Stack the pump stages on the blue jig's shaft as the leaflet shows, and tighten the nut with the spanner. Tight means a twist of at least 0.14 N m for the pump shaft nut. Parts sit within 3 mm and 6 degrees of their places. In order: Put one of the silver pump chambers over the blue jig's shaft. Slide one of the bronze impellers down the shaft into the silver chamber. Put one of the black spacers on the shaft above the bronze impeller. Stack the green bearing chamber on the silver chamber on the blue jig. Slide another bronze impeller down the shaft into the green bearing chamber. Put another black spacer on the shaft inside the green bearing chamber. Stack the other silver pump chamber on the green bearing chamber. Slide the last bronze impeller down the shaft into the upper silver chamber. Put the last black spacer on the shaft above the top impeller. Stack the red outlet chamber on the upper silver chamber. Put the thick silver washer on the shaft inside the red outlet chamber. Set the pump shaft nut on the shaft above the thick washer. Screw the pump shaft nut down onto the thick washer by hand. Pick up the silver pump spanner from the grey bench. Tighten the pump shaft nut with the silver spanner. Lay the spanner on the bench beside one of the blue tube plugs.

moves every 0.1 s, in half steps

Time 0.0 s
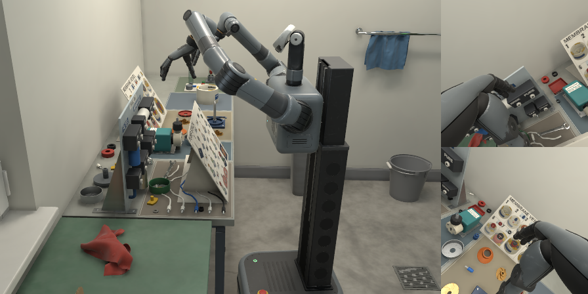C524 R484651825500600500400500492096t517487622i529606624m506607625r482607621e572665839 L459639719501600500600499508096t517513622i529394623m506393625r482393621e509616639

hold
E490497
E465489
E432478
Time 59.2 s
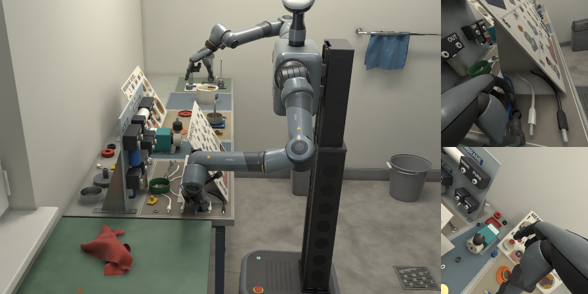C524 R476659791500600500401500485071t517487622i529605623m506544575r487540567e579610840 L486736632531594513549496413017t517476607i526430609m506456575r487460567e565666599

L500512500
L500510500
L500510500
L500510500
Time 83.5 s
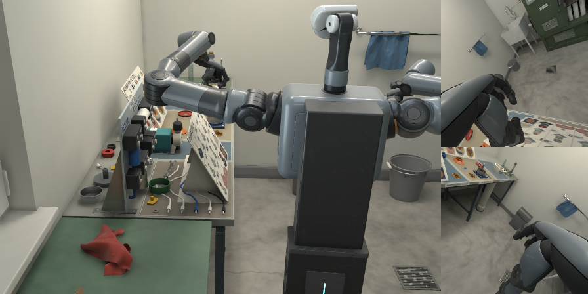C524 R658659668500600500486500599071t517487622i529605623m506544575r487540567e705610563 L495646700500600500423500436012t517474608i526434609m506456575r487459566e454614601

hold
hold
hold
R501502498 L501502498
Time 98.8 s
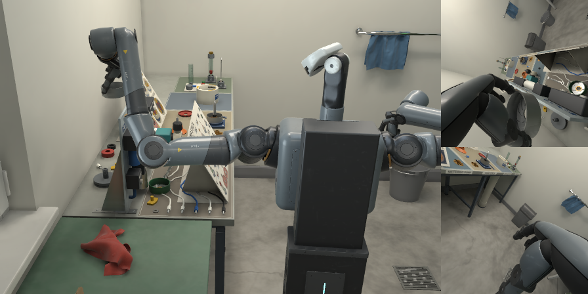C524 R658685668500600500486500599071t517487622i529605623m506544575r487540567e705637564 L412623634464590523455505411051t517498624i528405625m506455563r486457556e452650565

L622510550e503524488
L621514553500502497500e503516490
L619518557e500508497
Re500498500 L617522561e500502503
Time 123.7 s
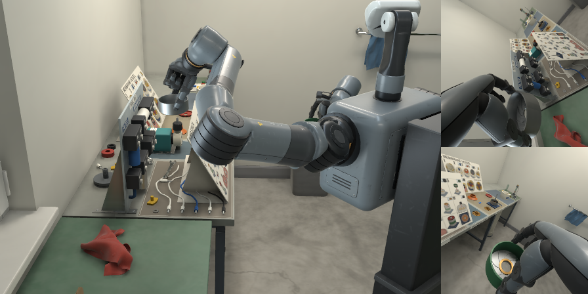C524 R595665671479597514495485599056t516496624i528591626m506545563r486543557e667676603 L469612572458591495524506403051t517498624i528405625m506455563r486457556e500592460

B500500420
B500500423
L500498498 B500500426
B500500430
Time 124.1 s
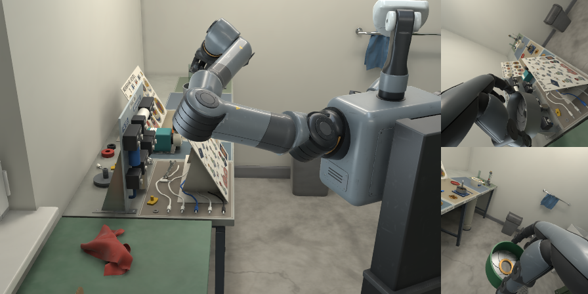C524 R625665671482597518516485598056t516496624i528591626m506545563r486543557e684676588 L482612600458591504504506400051t517498624i528405625m506455563r486457556e488592488

B500500435
B500500441
Rt503516502i498478499 L501498496 B500500447
B500500453
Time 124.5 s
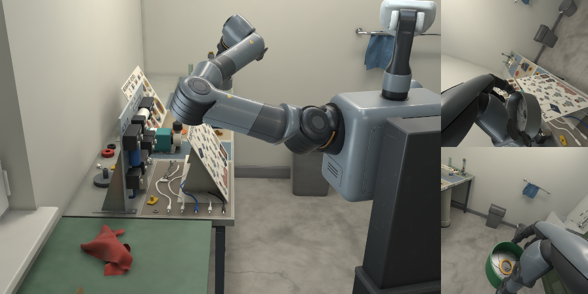C524 R653665665486597521533485593056t516496624i528591626m506545563r486543557e695676573 L499612622459591511486506401051t517498624i528405625m506455563r486457556e484593510

L499496496 B500500459
R497496499t503517503 B500500466
B500500473
Rt503519503i498481500 B500500481
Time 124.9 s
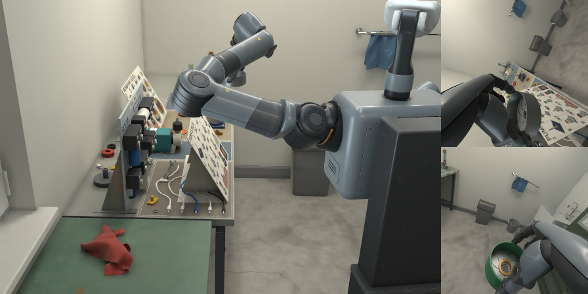C524 R669665660488597522544485589057t517494624i527590626m506545563r486543557e700676563 L511612634461591516474506404051t517498624i528405625m506455563r486457556e484593524

R499498498 L498498496 B500500488
R497498499
L498498496 B503500499
B510500499
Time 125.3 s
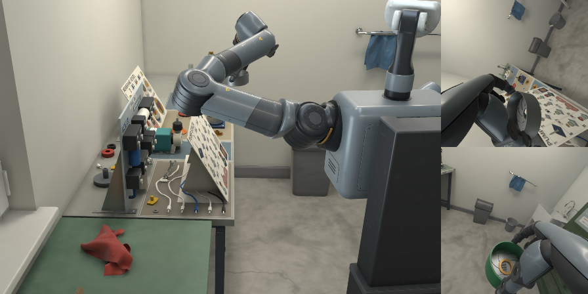C524 R670665659488597522545485588055t517496624i528591626m506545563r486543557e701676562 L512612635461591517473506404051t517498624i528405625m506455563r486457556e484593527

B517500497
B524500496
B531500494
Rt502517502i498479499 B538500493
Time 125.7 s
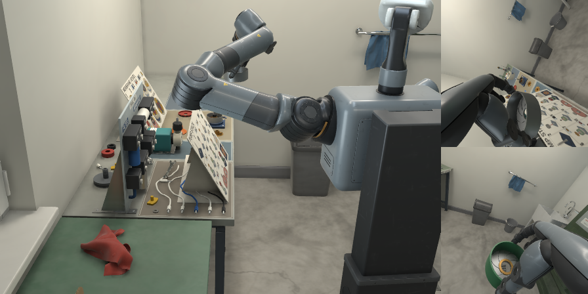C524 R671665670489597523546485587056t517496624i528591626m506545563r486543557e700676571 L513612648461591517472506404051t517498624i528405625m506455563r486457556e483593538

B544499492
B549499492
B554499492
B558499492
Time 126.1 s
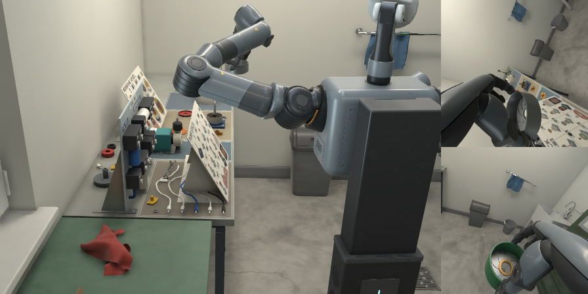C524 R673665690489597523549485586056t517495624i527589626m506545563r486543557e700676589 L514612673462591518469506405051t517498624i528405625m506455563r486457556e481593563

B562499491
B566499490
B568499490
B570499489
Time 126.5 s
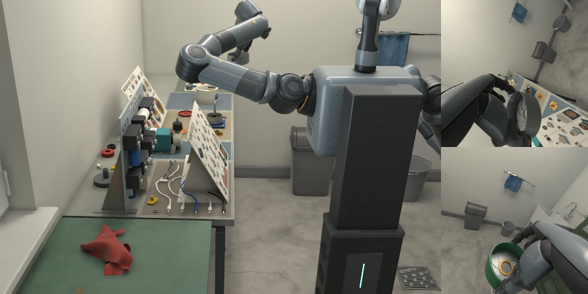C524 R676665717490597523552485584056t517495624i527589626m506545563r486543557e699676615 L517612706463591519466506406051t517498624i528405625m506455563r486457556e480593595

B571499489
B572499489
B572499489
B570499489
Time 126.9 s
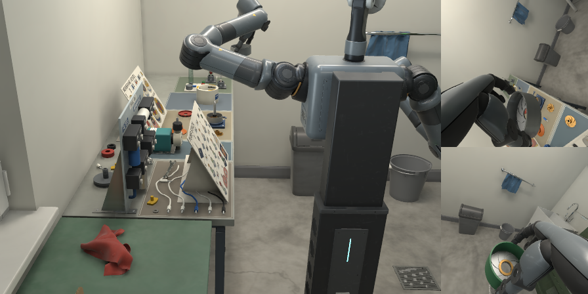C524 R680665743491597523554485583056t517495624i527589626m506545563r486543557e700676643 L520612736463591521463506407051t517498624i528405625m506455563r486457556e480593631

B568499489
B566499489
B564499490
B560500491
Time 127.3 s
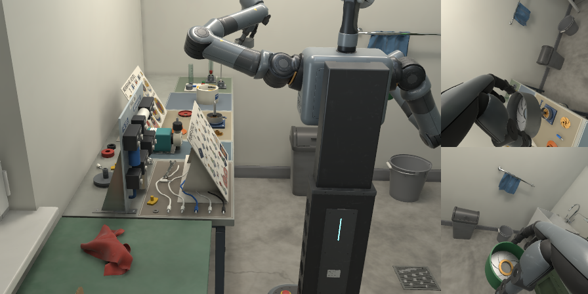C524 R686665773492597524557485581056t517495624i527589626m506545563r486543557e701676669 L526612772464591522459506409051t517498624i528405625m506455563r486457556e481593665

B555500492
Rt501518503i498481500 B550500492
B545500491
B539500493
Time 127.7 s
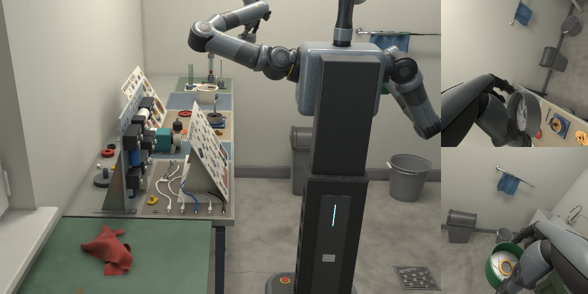C524 R689665792492597524559485579056t516495624i527590626m506545563r486543557e703676689 L529613795464591523457506410051t517498624i528405625m506455563r486457556e483593690

B532500494
B526500495
B519500496
B512500497
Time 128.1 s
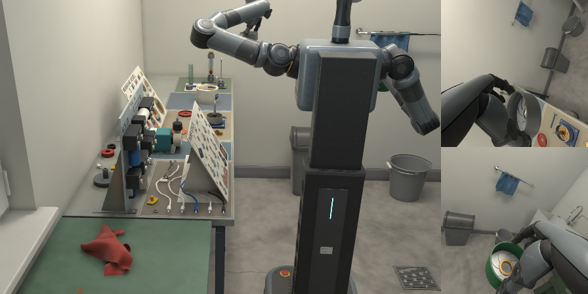C524 R692665802493597524560485579056t516495624i527590626m506545563r486543557e704676700 L532613807465591523456506410051t517498624i528405625m506455563r486457556e484593704

hold
B502500502
B502500509
B505500517
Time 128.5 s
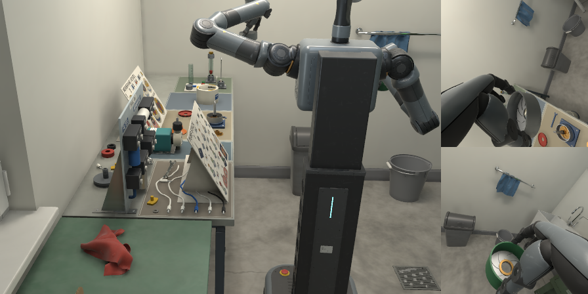C524 R690665803492597524559485579056t515495624i527590626m506545563r486543557e704676702 L530612806464591523458506410051t517498624i528405625m506455563r486457556e484593705

B507500525
L497500502 B509500532
R497498502 B510500539
B512500545
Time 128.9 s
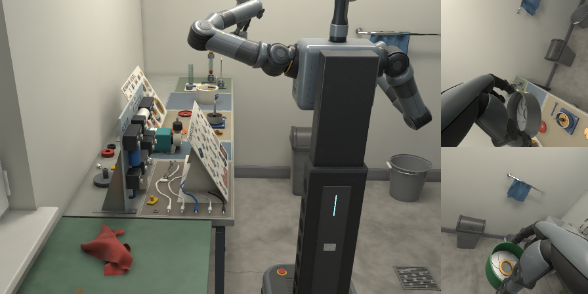C524 R677665816490597523551485585056t515495624i527590626m506545563r486543557e702676714 L518612802462591519467506406051t517498624i528405625m506455563r486457556e482593697

Rt504517503i498480499 B514500550
L499498498 B516501556
B517501562
R498498501 L498500501 B518501567
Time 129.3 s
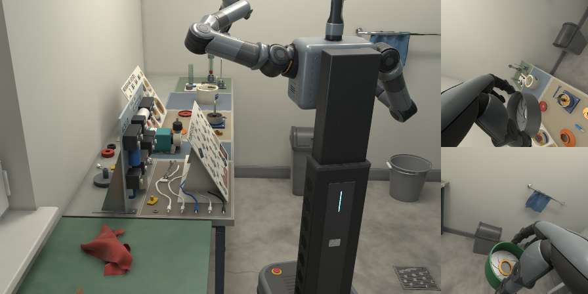C524 R652665833486597521535485592057t517494624i527590626m506545563r486543557e694676736 L498612792459591512483506402051t517498624i528405625m506455563r486457556e481593683

R497498499 B520501570
B521501575
L499498496 B521502579
B522502582
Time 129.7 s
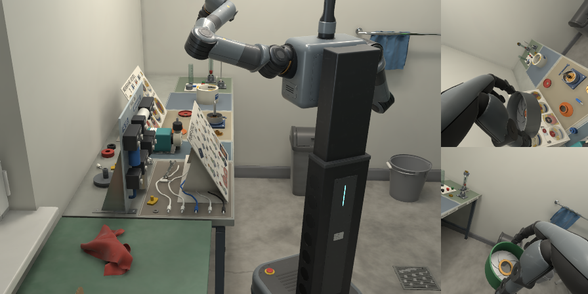C524 R616665848482597517514485598057t517494624i527590626m506545563r486543557e679676763 L474612773458591503506506400051t517498624i528405625m506455563r486457556e483593664

R498496498 B523502583
B524502584
B524502585
B524502585
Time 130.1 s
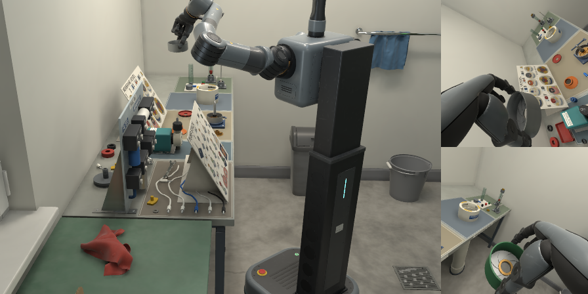C524 R572665855478597512489485598057t517494624i527590626m506545563r486543557e655676789 L454612747459591492531506405051t517498624i528405625m506455563r486457556e490593643

Rt501519503 B523502584
L503496496 B523502584
B523502582
B522502579
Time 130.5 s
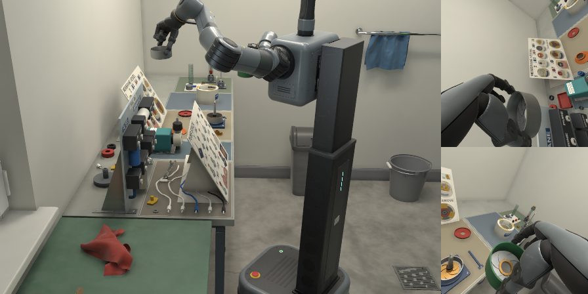C524 R528665851476597506464485592056t516494624i527590626m506545563r486543557e625676807 L441612716462591482554506416051t517498624i528405625m506455563r486457556e502593625

B521502575
B521502571
B520502567
B518502563
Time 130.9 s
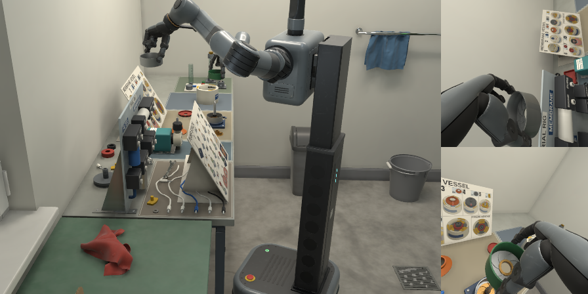C524 R492665838475597501445485582056t516494624i527590626m506545563r486543557e595676817 L437612688467591474571506429051t517498624i528405625m506455563r486457556e516593612

R504498501 B516502558
B515502553
L504496501 B514502547
B512501541
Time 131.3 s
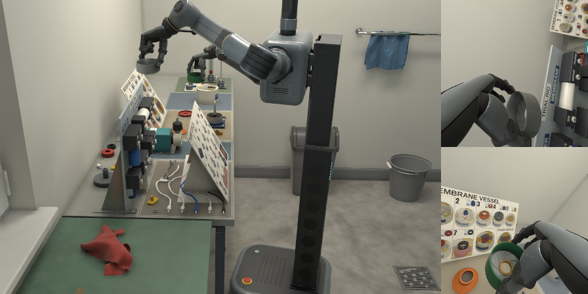C524 R468665824475597497433485573056t516494624i527590626m506545563r486543557e573676820 L437612668471591469581506442051t517498624i528405625m506455563r486457556e528593604

B510501534
B508501528
R504496501t504518503 L503496503 B506501522
B504501515
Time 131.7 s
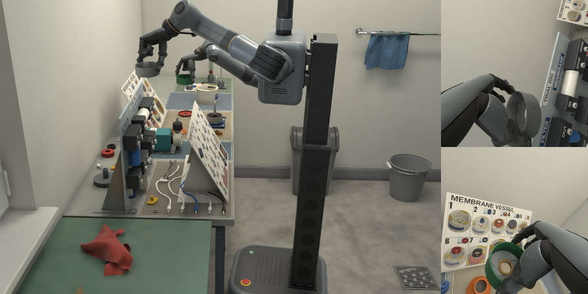C524 R457665817476597495427485567056t516494624i527590626m506545563r486543557e560676820 L438612658474591467585506448051t517498624i528405625m506455563r486457556e535593602

R504496502 L503498503 B502501508
R504498502
hold
L503496500
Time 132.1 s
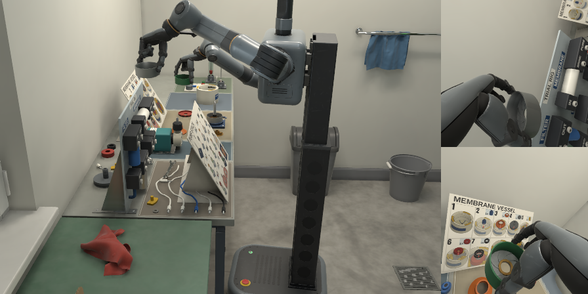C524 R457665816475597495427485567056t517495624i527590626m506545563r486543557e559676820 L438612657474591467586506449051t517498624i528405625m506455563r486457556e536593601

hold
hold
hold
Rt501518503
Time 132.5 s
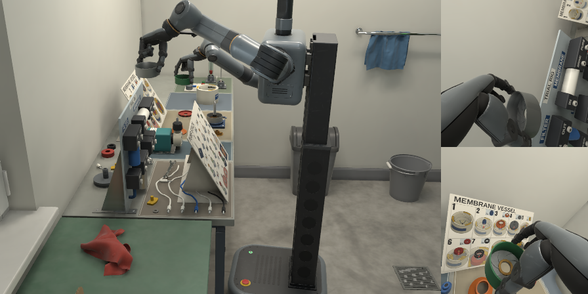C524 R457665816475597495427485567056t517495624i527590626m506545563r486543557e559676820 L438612657474591467586506449051t517498624i528405625m506455563r486457556e536593601

hold
hold
R508502509500496500500 B500500500
R518510521500492500500
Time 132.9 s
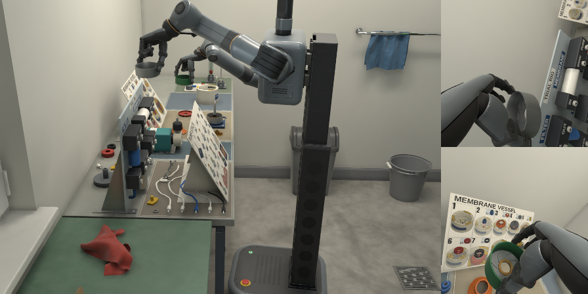C524 R458666817476597494425485565056t516494624i527590626m506545563r486543557e560676820 L438612657474591467586506449051t517498624i528405625m506455563r486457556e536593601

R533522540500482500500
R546530558500470500500
R558538572499458498500
R561542579499450498500
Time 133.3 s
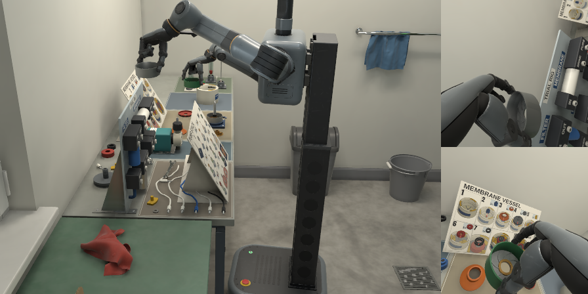C524 R468674830479597488411487544056t516495624i527590626m506545563r486543557e577674821 L439612657474591467586506449051t517498624i528405625m506455563r486457556e536593601

R559542579500446500500
R558540575502446499500
R559542576502446499500
R560544578500448500500
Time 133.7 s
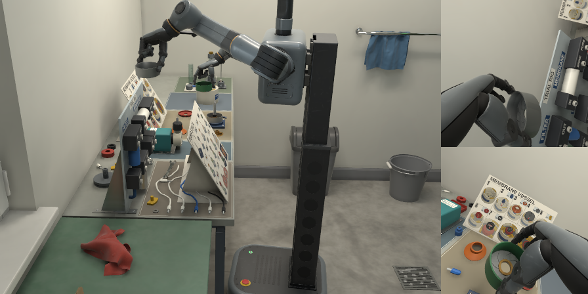C524 R480684847487597482401487504056t516495624i527590626m506545563r486543557e591666825 L438612657474591467586506449051t517498624i528405625m506455563r486457556e536593601

R555544572500458500500e506482516
R546542558500470500500
R530536535500482500500
R516526515
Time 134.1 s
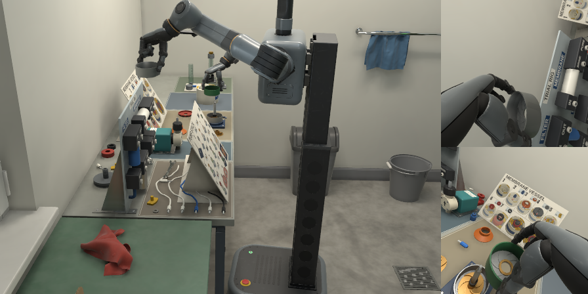C524 R489693858490597479402487485056t516495624i527590626m506545563r486543557e592664827 L439612657474591467586506449051t517498624i528405625m506455563r486457556e536593601

R505514503
hold
hold
hold
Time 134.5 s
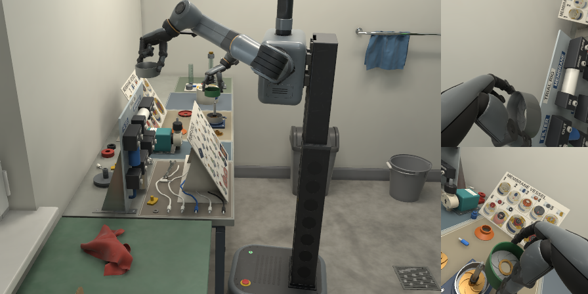C524 R489694858490597480402487485056t516495624i527590626m506545563r486543557e592664827 L439612657474591467586506449051t517498624i528405625m506455563r486457556e536593601

R504498489
R507498475
R511500458
R515502450
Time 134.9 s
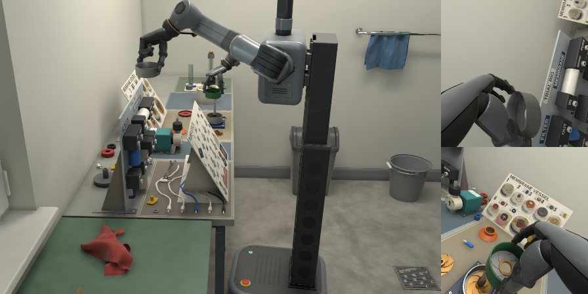C524 R491694852490597480402487485056t516495624i527590626m506545563r486543557e595665824 L438612657474591467586506449051t517498624i528405625m506455563r486457556e536593601

R513508457
R507512472
R502520487500500500500t504518503
R503528497
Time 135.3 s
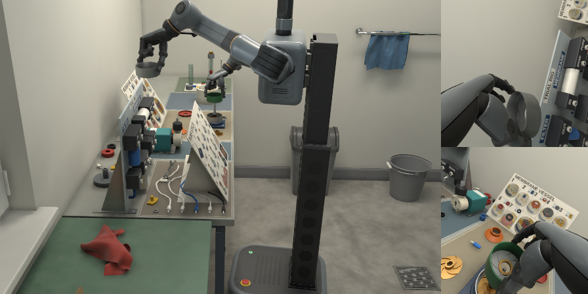C524 R492698846490598480402487485056t517495624i527590626m506545563r486543557e598666821 L439612657474591467586506449051t517498624i528405625m506455563r486457556e536593601

R503538500
R503546500
R502548499
R502548499
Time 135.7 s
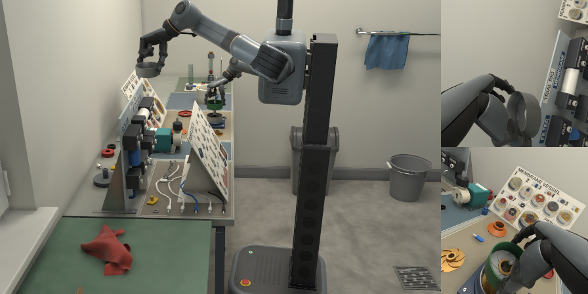C524 R492709846490597480402487485056t518495624i527590626m506545563r486543557e598668818 L439612657474591467586506449051t517498624i528405625m506455563r486457556e536593601

R501542502t501517503
R500534500
R503524500
R502516499
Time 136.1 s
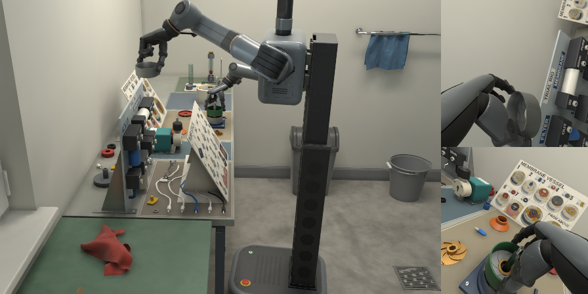C524 R492716847490597480402487485057t516494624i527590626m506545563r486543557e597670817 L438612657474591467586506449051t517498624i528405625m506455563r486457556e536593601

R502512499
R500510500
R501506502
hold
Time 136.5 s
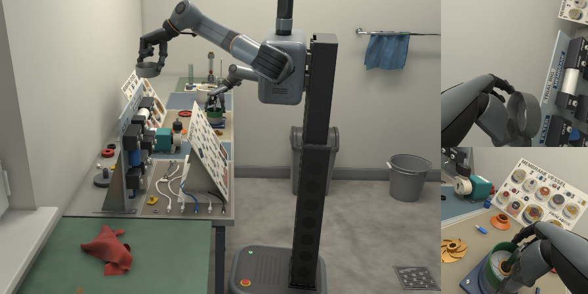C524 R492718847490597480402487485057t516494624i527590626m506545563r486543557e597670816 L439612657474591467586506449051t517498624i528405625m506455563r486457556e536593601

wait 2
R500502500t501509502i499490500
Rt500501500i500499500
Rt500499500i500501500
R500500500t500498499i500502500
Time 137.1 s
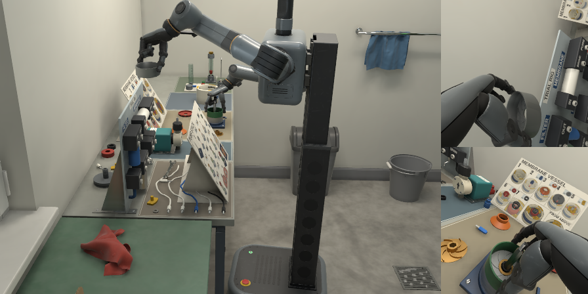C524 R492718847490597480402487485059t516493623i528591625m506545563r486543557e597670816 L439612657474591467586506449051t517498624i528405625m506455563r486457556e536593601

Rt500498499i500502500
Ri500503500
Rt500498499i500504500m500500501r500500501
Rt501498500i501508500m500499505r500499505
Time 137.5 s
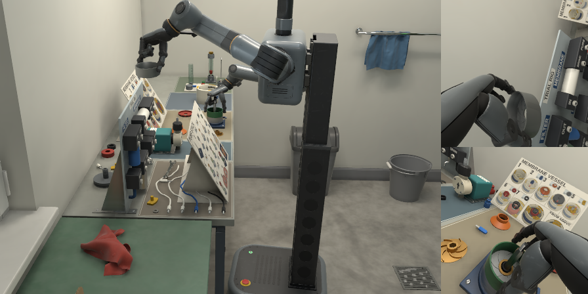C524 R492718847490597480402487485062t516491623i528595626m506545563r486543557e597670816 L439612657474591467586506449051t517498624i528405625m506455563r486457556e536593601

Ri501507499m500498507r500497506
Rt501500500m500499508r500498507
Ri500502499m500500506r500499505
Rm500501505
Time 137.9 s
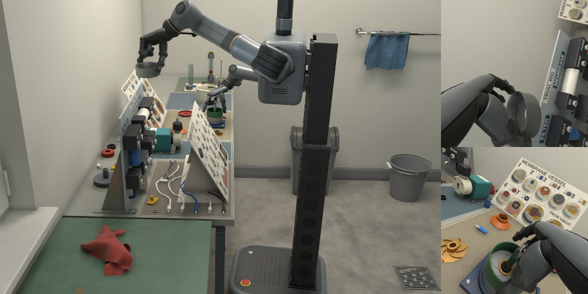C524 R492718847490597480402487485066t517490623i529601625m506543571r487540564e597670816 L439612657474591467586506449051t517498624i528405625m506455563r486457556e536593601

Ri500501500r500500502
hold
hold
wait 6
R500498500
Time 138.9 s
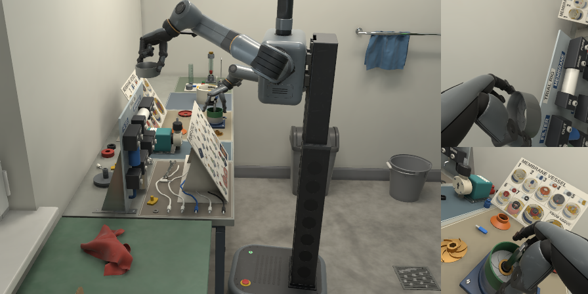C524 R492718847490597480402487485067t517490622i529603625m506544575r487540566e597670816 L439612657474591467586506449051t517498624i528405625m506455563r486457556e536593601

R500492500
R500480500
R500466500
R500450500
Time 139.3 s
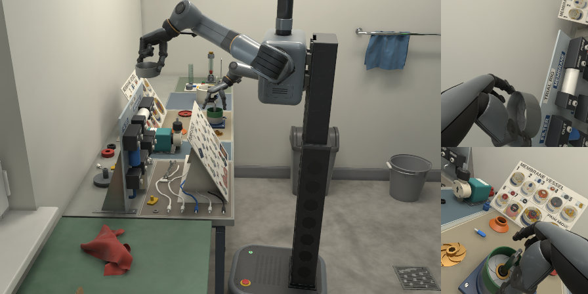C524 R492714847490597480402487485067t517490622i529602625m506544575r487540566e597669817 L439612657474591467586506449051t517498624i528405625m506455563r486457556e536593601

R501438492
R503426476
R506436447500500497500t500510501i499493500
R510462411500498494500t500514499i499487500
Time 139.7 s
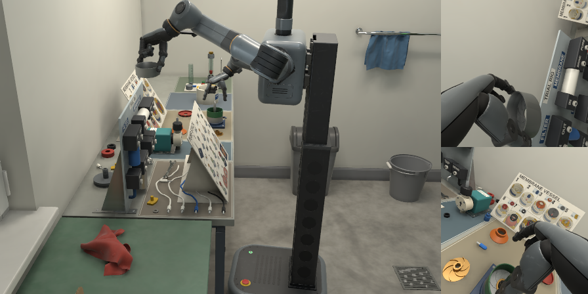C524 R493699838492598481402489485060t517495623i528598625m506544575r487540566e601666818 L439612657474591467586506449051t517498624i528405625m506455563r486457556e536593601

R510498390502496493500t500515495i499488498
R510532390502496490500t500514488i499488491
R507566408501498489500t500513486i499488485
R506596437502498490500t500511490i499489487e501520467
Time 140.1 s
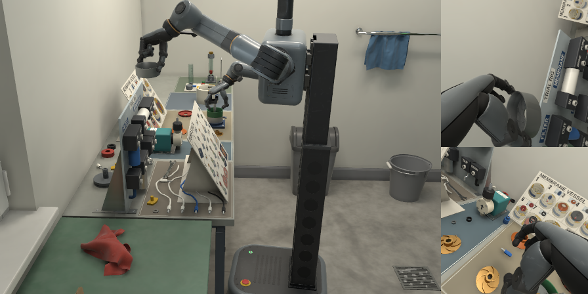C524 R495709816499598482402496483031t517514611i527580614m506544575r487540566e606667811 L439612657474591467586506449051t517498624i528405625m506455563r486457556e536593601

R504608462502496490500t500510494i499490492e492522473
R503604482t500502500i500501500
R502584490500498497500t501505498i500494498m500500499r500500499
R502556496t500503500i499495500m500499500r500500501
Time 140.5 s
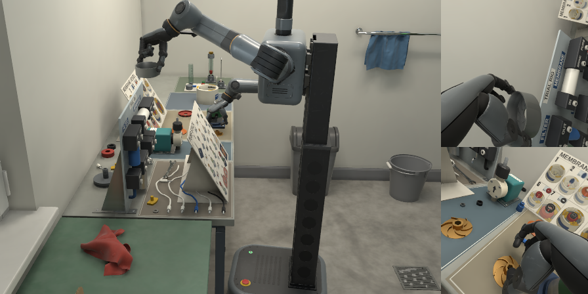C524 R496729812504598483402501481022t517520608i526574609m506544574r487540566e604671807 L439612657474591467586506449051t517498624i528405625m506455563r486457556e536593601

R502528499t500503499i499494498r500500499
R503510500t500499500i500499500m500500501r500500501
R501502502t500499500i500498500
Rt500504499i499494498m500500498r500500499
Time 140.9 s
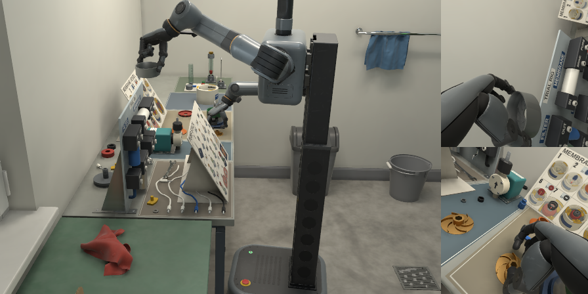C524 R496732812504598483402500481019t517521608i526570609m506544575r487540567e604672806 L439612657474591467586506449051t517498624i528405625m506455563r486457556e536593601

Rt500501500i500499500m500500499r500500501
Rt500501500m500500501r500500501
Ri500503501m500500501r500500501
R500502503
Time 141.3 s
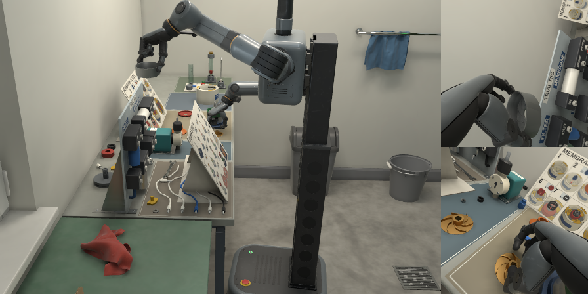C524 R496732813504598483402500481017t517523607i526569609m506544575r487540567e604672806 L439612657474591467586506449051t517498624i528405625m506455563r486457556e536593601

R501504507500502500500
R499506508
R501508507500502500500
R501508504
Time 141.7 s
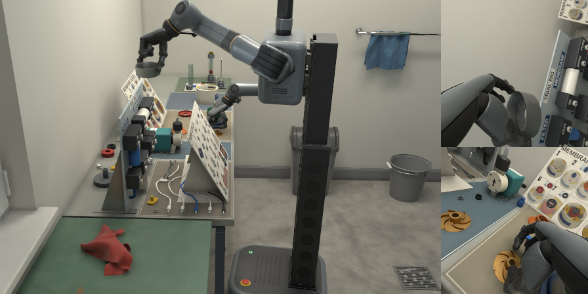C524 R496733814503598483402500483017t517523607i526569609m506544575r487540567e603672806 L439612657474591467586506449051t517498624i528405625m506455563r486457556e536593601

R501510502
R500510500
R500510500
R501510502
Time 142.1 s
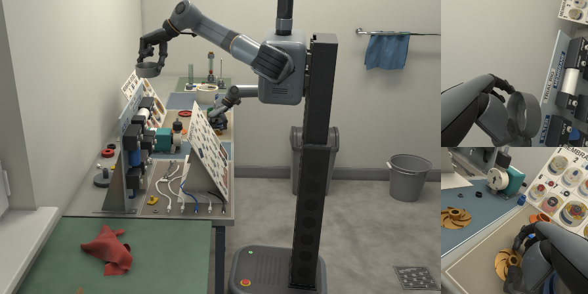C524 R496735814504598483402501483017t517523607i526569609m506544575r487540567e603672806 L439612657474591467586506449051t517498624i528405625m506455563r486457556e536593601

R501510502
R500510500
R500508500
R500504500
